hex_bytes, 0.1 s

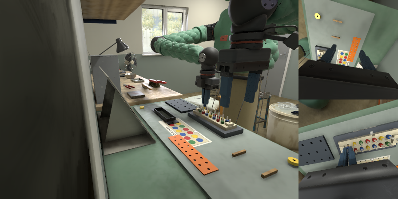R 265 240 710, 0 100 0, 36 0 -93, 5. L 217 121 366, 0 100 0, -93 0 -35, 72. Base. Camera 1193, -1 30 95, 100 3 0

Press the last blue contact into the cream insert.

7FE7FF80D800800800FFF80080080080080080058E800800800
